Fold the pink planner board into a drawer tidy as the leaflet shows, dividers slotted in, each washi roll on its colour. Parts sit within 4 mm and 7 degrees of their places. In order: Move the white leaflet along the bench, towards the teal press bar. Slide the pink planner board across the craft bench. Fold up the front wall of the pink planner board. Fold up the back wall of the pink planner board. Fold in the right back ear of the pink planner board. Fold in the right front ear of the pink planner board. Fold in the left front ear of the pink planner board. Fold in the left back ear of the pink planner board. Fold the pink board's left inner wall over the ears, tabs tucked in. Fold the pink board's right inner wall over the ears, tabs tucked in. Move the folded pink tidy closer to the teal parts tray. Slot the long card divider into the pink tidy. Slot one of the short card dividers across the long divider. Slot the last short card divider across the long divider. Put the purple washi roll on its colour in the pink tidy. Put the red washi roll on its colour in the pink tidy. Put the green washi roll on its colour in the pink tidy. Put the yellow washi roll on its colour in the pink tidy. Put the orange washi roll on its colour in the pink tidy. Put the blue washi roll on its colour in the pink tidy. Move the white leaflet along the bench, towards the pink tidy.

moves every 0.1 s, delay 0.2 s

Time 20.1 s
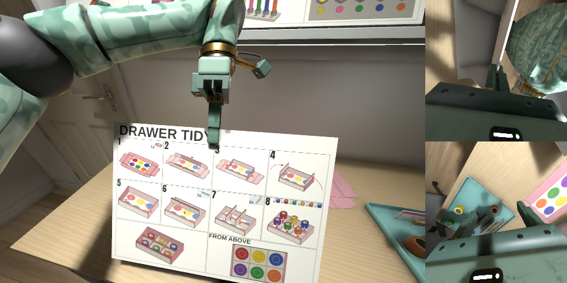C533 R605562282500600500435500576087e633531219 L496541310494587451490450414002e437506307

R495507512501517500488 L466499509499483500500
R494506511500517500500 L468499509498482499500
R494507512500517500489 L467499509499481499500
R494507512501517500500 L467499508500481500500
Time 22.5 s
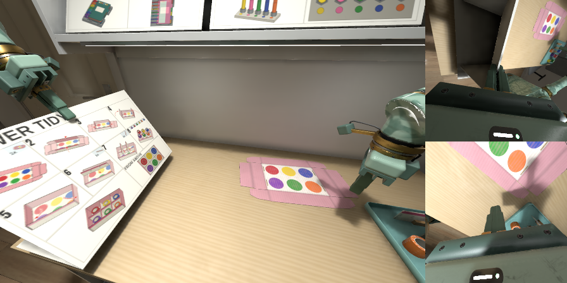C533 R591582314500600500576500565000e626534250 L406541337549587490585450484002e374526278

R495507512501517500500 L492520502
R495507512500517500500 L499518500
R495506511500516500500 L500513499
R497503506501510500500 L500506498
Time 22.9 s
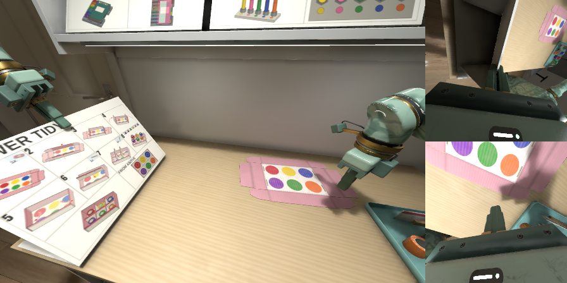C533 R588585319500600500590500543000e623536256 L399550339549587491585450483002e372528277

hold
hold
hold
L500501500500500500540
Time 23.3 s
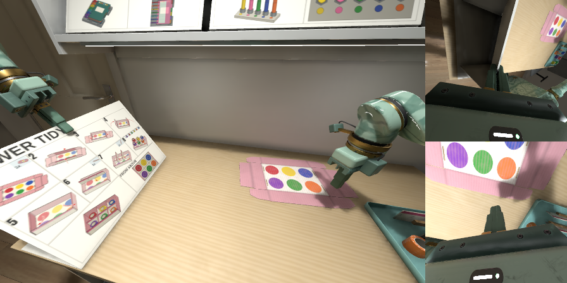C533 R587587322500600500595500532000e621538259 L399552339549587490585450483002e371530277

L500501500500500500540
L500501499500500500540
L500499499500500500519
hold
hold
